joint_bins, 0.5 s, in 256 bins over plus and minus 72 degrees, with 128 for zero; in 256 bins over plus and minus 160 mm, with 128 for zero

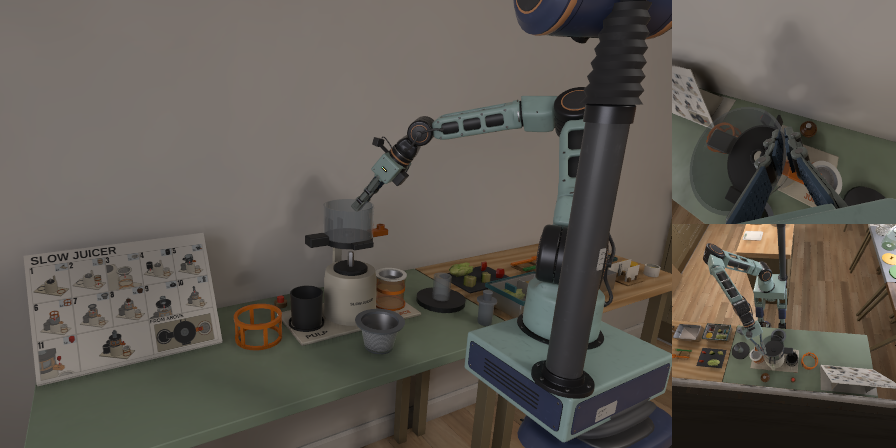R joints 56 48 84 102 123 -39 11, 645 86 1073, 54 33 -78, 54 -84 2, 6. Torso joints 332. Base. Camera -467 737 1401, 85 -44 -29, -46 -89 1

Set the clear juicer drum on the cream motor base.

128 130 124 129 125 131 128 0 128 128 128 128
